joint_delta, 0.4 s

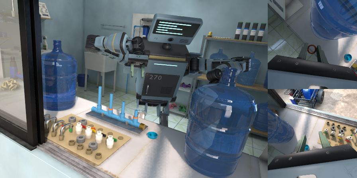R joints 146 56 -99 126 74 -79 72, 512 -234 385, 68 0 -74, 0 -100 0, 44. L joints 136 56 -116 126 66 -67 77, 505 249 219, 49 0 -87, 1 -100 1, 30. Torso joints 427. Base. Camera 1504 -338 608, -95 9 -29, 6 99 10

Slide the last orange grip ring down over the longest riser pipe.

R480509480524451463584497 L500500500500500500500472 B500500500
